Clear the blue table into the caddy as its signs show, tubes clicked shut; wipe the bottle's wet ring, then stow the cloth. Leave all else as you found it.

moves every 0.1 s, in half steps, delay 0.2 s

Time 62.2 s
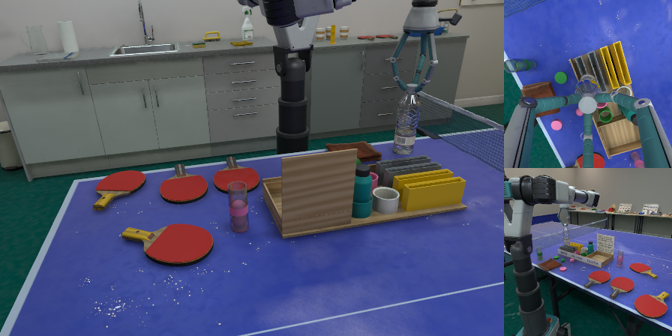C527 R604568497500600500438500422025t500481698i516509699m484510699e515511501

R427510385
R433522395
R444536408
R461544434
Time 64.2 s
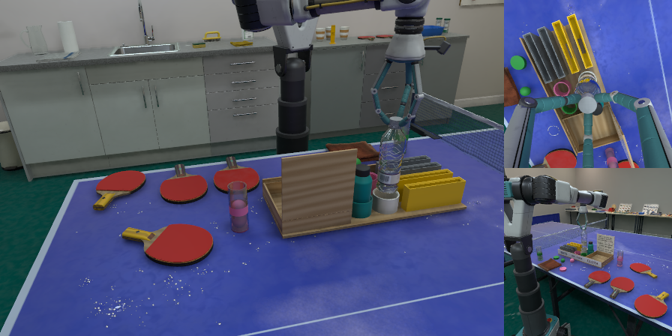C527 R585580466500600500438500422025t500481698i516509699m484510699e503514500

R500552504
R500550504
R501544503
R501526503
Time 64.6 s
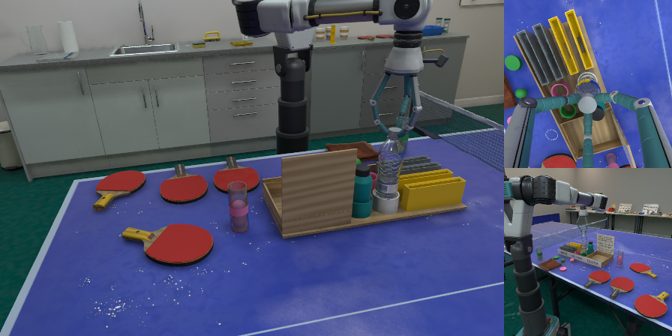C527 R585588466500600500438500422025t500480698i516509699m484509699e503517501

hold
hold
hold
Rt500507498i491494497m509494497
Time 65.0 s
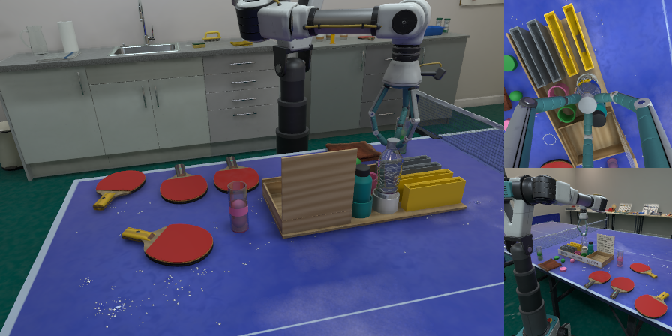C527 R585594466500600500438500422025t500480698i516509699m484509699e503520501

Rt500499500i500500501m500500501
Ri501500500m499500500
Rt500499500i501501500m499501500
Rt500498500i502501499m498501499
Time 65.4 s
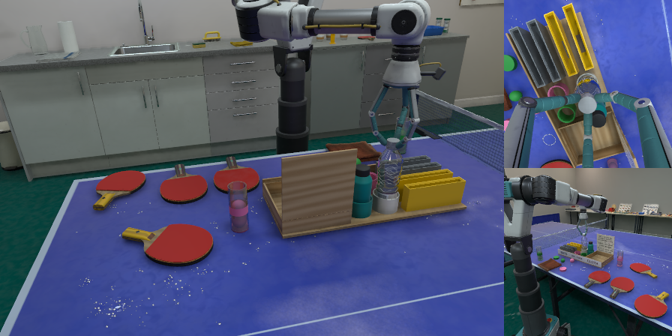C527 R585594466500600500438500422028t500479699i517510699m483510699e503520501

Rt500497500i502501500m498501500
Rt500494500i506503500m494503500
hold
Rt500497501
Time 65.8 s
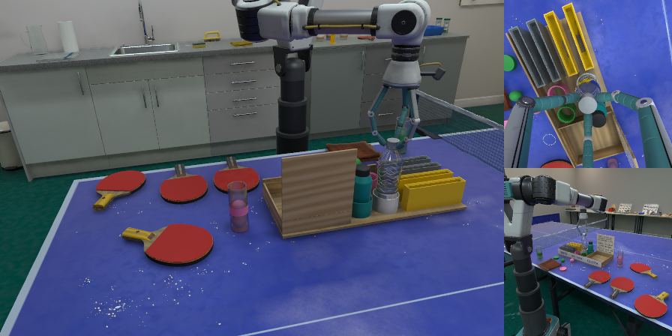C527 R585594466500600500438500422032t500477699i519511699m481511699e503520501

hold
Ri501501500
hold
Rm499501501
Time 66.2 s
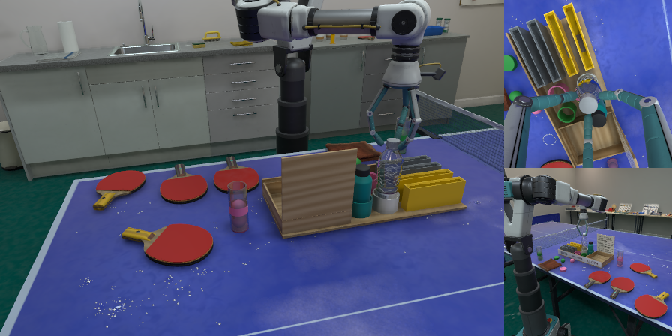C527 R585594466500600500438500422043t500472700i524513699m476514699e503520501

hold
hold
R501484503
R501470503
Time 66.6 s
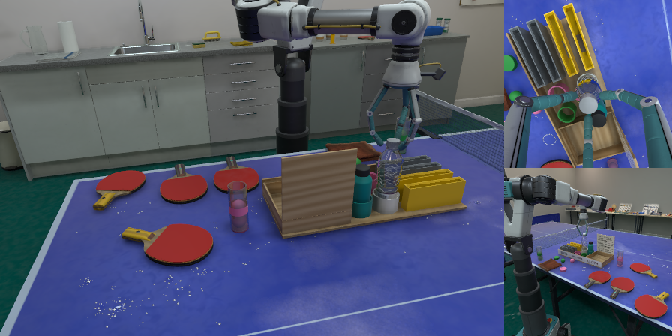C527 R585594466500600500438500422044t500472700i525514699m475515700e503520501

R501464503500504500500
R500466504500508500500t500497500i502501501m498501500
R500472509500516500500
R497476514500524500500t500497500i502502500
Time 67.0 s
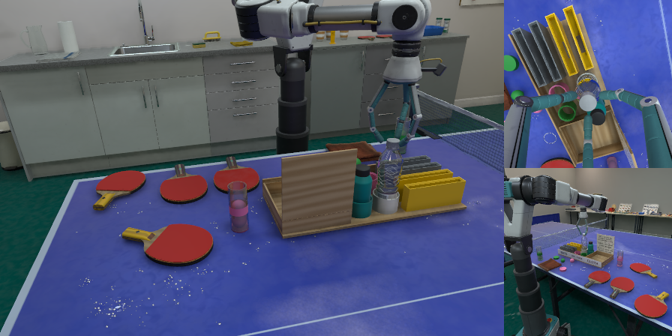C527 R585591466500600500437500422044t500472700i525514699m475515700e503518501

R488482533500534500500
R481486549500540500500
R472498569500546500500
R468512581500548500500
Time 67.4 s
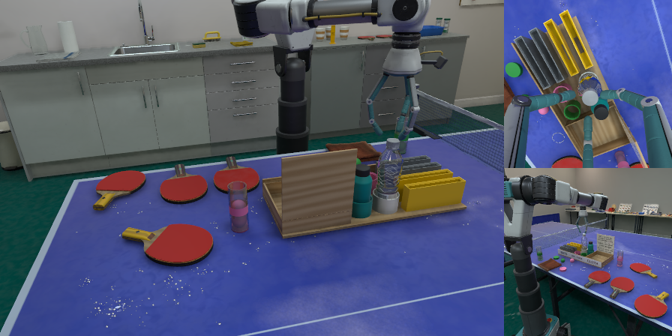C527 R584587469500600500426500432050t500469700i527516699m473516700e500517501

R466530591500548500500
R466544596500548500500
R467556599500548500500
R466566600502548501500
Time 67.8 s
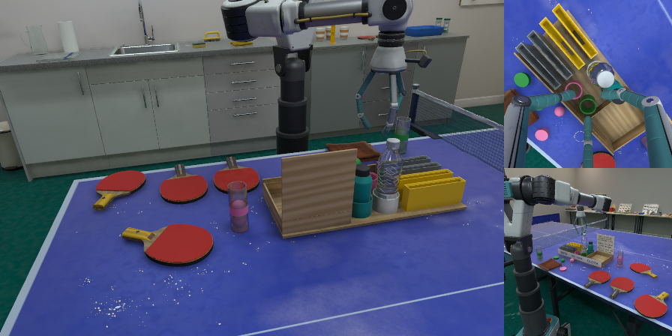C527 R580589480500600499413500451050t500469700i527516699m473516700e493520501

R466576600502548501500
R467580599500548500500
R468586597500548500500
R469588591500548500500
